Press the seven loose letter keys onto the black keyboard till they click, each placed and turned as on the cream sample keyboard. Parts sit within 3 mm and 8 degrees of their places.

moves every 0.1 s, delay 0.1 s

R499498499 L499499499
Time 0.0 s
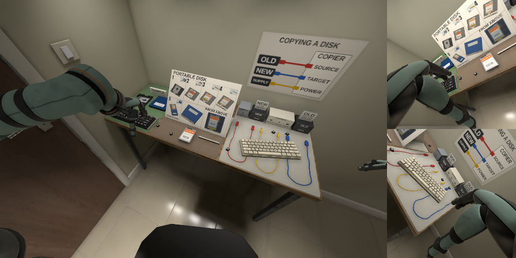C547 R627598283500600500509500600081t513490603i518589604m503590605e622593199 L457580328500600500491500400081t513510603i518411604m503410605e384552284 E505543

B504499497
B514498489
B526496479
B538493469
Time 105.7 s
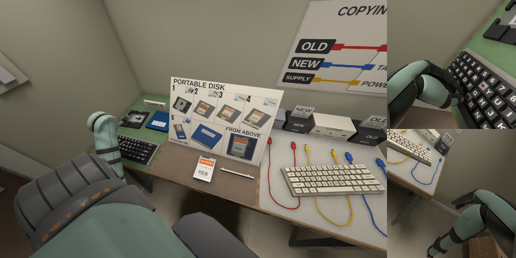C549 R632596197500600500563500578081t513490603i518589604m503590605e578562118 L396626339500600500594500465011t513473605i519449606m506449606e427624270 E539543

hold
hold
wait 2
L500500501
hold
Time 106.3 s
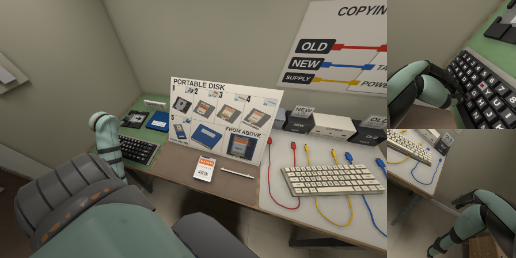C549 R632596197500600500563500578081t513490603i518589604m503590605e578562118 L396626339500600500594500466011t513473605i519449606m506449606e428624271 E539543

hold
hold
L499500500e495499497
L499502499
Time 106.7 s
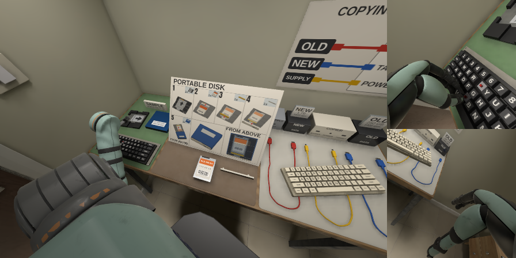C549 R632596197500600500563500578081t513490603i518589604m503590605e578562118 L396627339500600500594500466011t513473605i519449606m506449606e427624270 E539543

L500503499
L500504499
L500505500t500493498m499504498
L500504500
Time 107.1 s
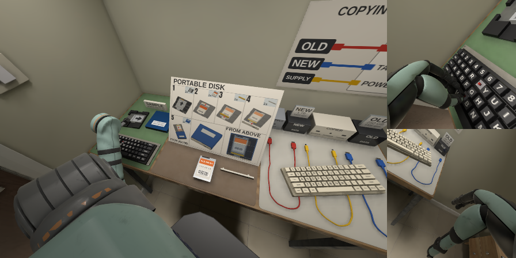C549 R632596197500600500563500578081t513490603i518589604m503590605e578562118 L396629339500600500594500466011t513473605i519449606m506449606e427624269 E539543

L499502500
L499501500t500495498i500503499m500502499
Lt500498500i500501500m500501500
Lt500501500i500499500m500499500
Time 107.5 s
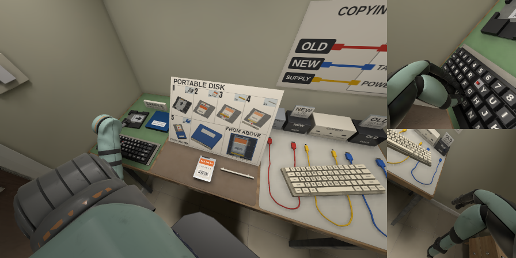C549 R632596197500600500563500578081t513490603i518589604m503590605e578562118 L396630339500600500594500466012t513474605i520449606m506449606e426624268 E539543

Lt500501500i500498500m500499500
Lt500502500i500498500m500498500
Lt500503500i500497500m500497500
hold
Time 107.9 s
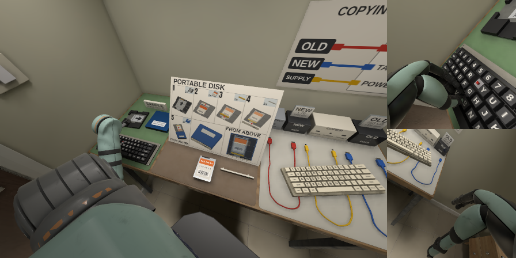C549 R632596197500600500563500578081t513490603i518589604m503590605e578562118 L396630339500600500594500466015t513475605i520447606m506448606e426624268 E539543

Li500499500
hold
Lt501502500
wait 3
L500498499
L500497498t500496500i500504500m500504500
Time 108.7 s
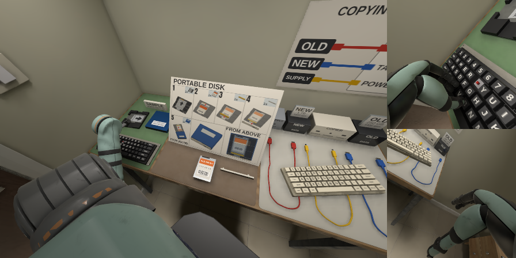C549 R632596197500600500563500578081t513490603i518589604m503590605e578562118 L396630339500600500594500466020t513478605i520446606m506446606e426624267 E539543

Lt499493500i500506500m500506500
L500498499i500506500m500506500
Lt499494499i500507499m500506499
Lt500494499i500507499m500506499
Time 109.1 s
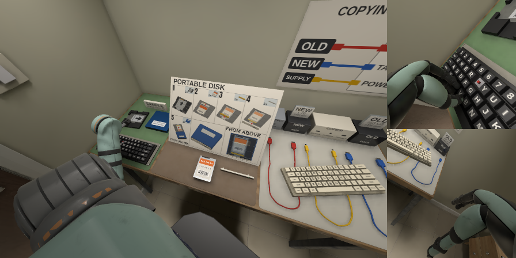C549 R632596197500600500563500578081t513490603i518589604m503590605e578562118 L396629338500600500594500466010t513473605i520451606m506451606e427624267 E539543

Lt500495500i500506500m500506500
Lt500496500m500504500
Lt500496500
Lt500498499i500502499m500502499
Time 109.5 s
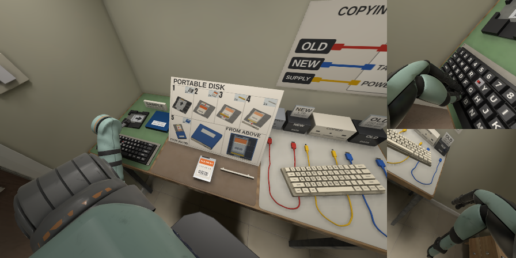C549 R632596197500600500563500578081t513490603i518589604m503590605e578562118 L396629338500600500594500466000t513467605i520457606m506457606e427624267 E539543

L499501500t501494498i499504498m499504498
L499503500i499503499
L499503500501498500500t500496499m500502499
L500503500500497500500t501495498i499503499m500503499
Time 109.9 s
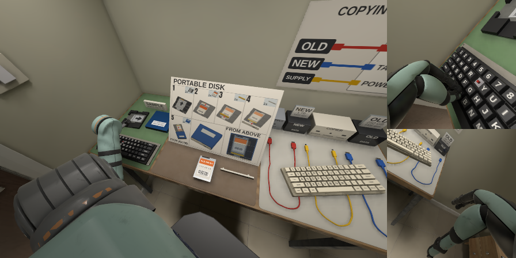C549 R632596197500600500563500578081t513490603i518589604m503590605e578562118 L396630338500600500594500466000t513466604i520459605m505459605e426624267 E539543

L500504500500498500500t501494498i499503499
L499505500t501492498
Lt501493498
Lt501493498
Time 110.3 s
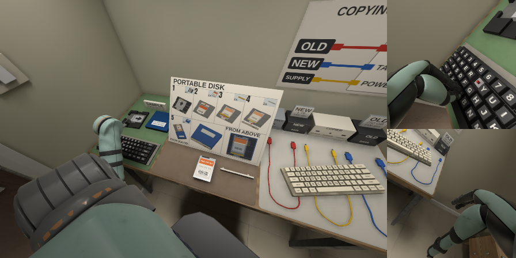C549 R632596197500600500563500578081t513490603i518589604m503590605e578562118 L396630339500600501595501469000t512466604i519460605m505460605e427624267 E539543

hold
hold
L500497500499501500500t501495498i500501499m500501499
L502489501499504500500t500503500i501494501m500493501
L509482502500511500500t500511500i502486501m501486501
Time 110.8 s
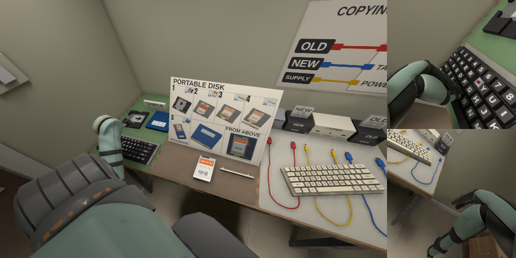C549 R632596197500600500563500578081t513490603i518589604m503590605e578562118 L396630338500600500595500468000t513466604i520460605m505459605e427624268 E539543

L518479504500519500500t500514500i501483501m501486500e496498502
L529479506500526500500i500486499m500488500e494497501
L537481507500530499500t500506500e495498502
L541483509500532499500e496498504
